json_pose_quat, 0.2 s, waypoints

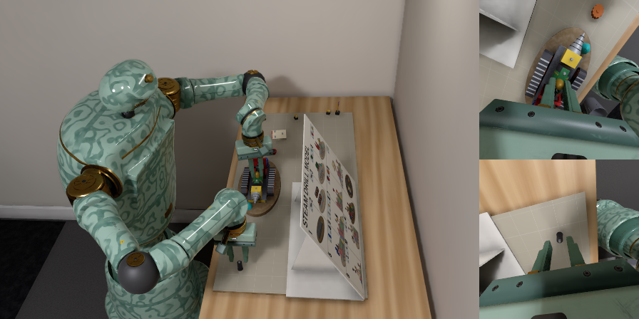R 467 -180 65, 0 -1 -100, -98 -18 0, 29. L 431 142 93, 4 -9 -100, -90 -43 0, 16. Base. Camera 835 -980 1152, -29 71 -64, 95 30 -10
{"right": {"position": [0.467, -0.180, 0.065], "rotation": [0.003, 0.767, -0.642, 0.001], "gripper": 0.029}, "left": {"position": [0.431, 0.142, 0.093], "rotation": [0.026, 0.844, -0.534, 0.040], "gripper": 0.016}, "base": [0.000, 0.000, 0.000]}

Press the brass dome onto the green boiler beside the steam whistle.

{"right": {"rotation": [0.005, 0.762, -0.648, 0.002], "gripper": 0.030}, "left": {"position": [0.430, 0.142, 0.077], "rotation": [0.025, 0.844, -0.534, 0.039], "gripper": 0.000}}
